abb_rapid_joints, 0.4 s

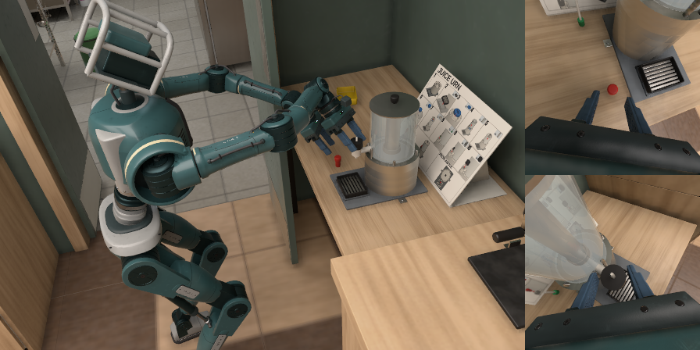R joints 94 5 -103 55 -119 94 107, 645 -138 187, 36 -55 -75, -84 -55 0, 51. L joints 77 20 -89 72 69 -50 18, 625 16 81, 44 -35 -83, -63 -78 -1, 45. Torso joints 348. Base. Camera 23 -1208 1080, 21 75 -63, 93 -36 -12
T_ROB_R: MoveAbsJ [94.4,4.8,-103.4,55.1,-118.5,94.0,107.1], vmax, fine, tool0;
T_ROB_R: g_MoveTo 51.4;
T_ROB_L: MoveAbsJ [76.7,19.7,-89.0,72.3,68.6,-50.3,18.3], vmax, fine, tool0;
T_ROB_L: g_MoveTo 45.4;
Set_torso [347.9];
Set_base [0.0,0.0,0.0];

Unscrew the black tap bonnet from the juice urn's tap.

T_ROB_R: MoveAbsJ [92.3,-4.7,-103.0,36.1,-116.7,99.0,109.7], vmax, fine, tool0;
Set_base [0.2,-0.2,0.0];
